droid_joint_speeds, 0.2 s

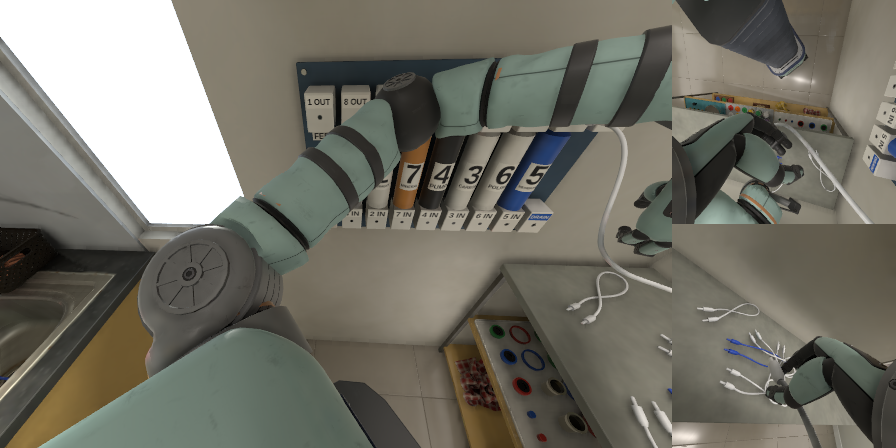R joints 108 30 -119 57 -115 103 -102, 601 -209 1123, -10 -4 -99, 35 -94 0, 9, tips 13 24 105, 13 54 105, 6 38 53. L joints 105 33 -64 85 125 -113 -54, 509 -2 1294, 82 8 -57, 53 29 80, 25, tips 13 -20 105, 18 -58 105, 4 -58 105. Torso joints 363. Base. Head 52 42. Camera 61 65 1500, 44 59 -68, 79 -62 -2

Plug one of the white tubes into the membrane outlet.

[-0.24, 0.17, 0.00, 0.05, -0.06, -0.31, 0.14, 0.67, -0.002, -0.049, 0.000, 0.000, 0.050, 0.000, 0.000, -0.008, 0.021, -0.22, 0.03, -0.05, 0.24, -0.42, 0.55, 0.84, 0.68, 0.000, 0.000, 0.000, 0.000, 0.000, 0.000, 0.000, 0.000, 0.000, 0.000, 0.000, 0.000, 0.00, 0.00, 0.00]
